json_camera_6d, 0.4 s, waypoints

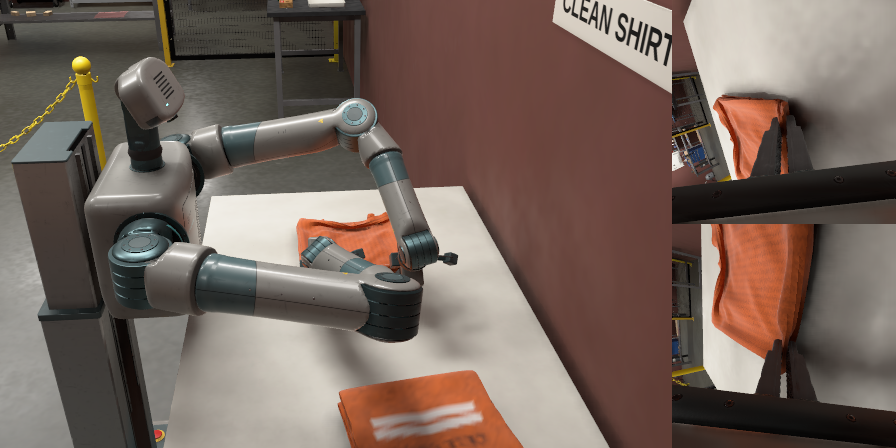R -45 129 1657, -6 23 97, 6 97 -23, 8. L 162 114 1681, -6 23 97, 6 97 -22, 8. Base. Camera 1733, -1 -88 -48
{"right": {"position": [-0.045, 0.129, 1.657], "rotation": [0.996, -0.047, 0.072, 0.062, 0.972, -0.226], "gripper": 0.008}, "left": {"position": [0.162, 0.114, 1.681], "rotation": [0.996, -0.048, 0.070, 0.062, 0.973, -0.223], "gripper": 0.008}, "base": [0.000, 0.000, 0.000]}

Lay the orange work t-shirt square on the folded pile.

{"right": {"position": [-0.045, 0.124, 1.655], "rotation": [0.997, -0.044, 0.071, 0.059, 0.971, -0.230], "gripper": 0.005}, "left": {"position": [0.162, 0.109, 1.680], "rotation": [0.996, -0.051, 0.068, 0.067, 0.967, -0.245], "gripper": 0.004}, "base": [0.000, 0.000, 0.000]}
